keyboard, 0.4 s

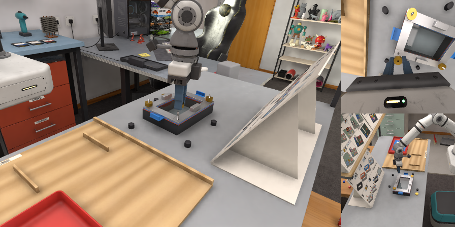R 42 272 571, 0 100 0, 29 0 96, 22. Base. Camera 369, 3 47 88, 100 -6 0

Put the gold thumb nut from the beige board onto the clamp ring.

> a2 f12 w1 x9
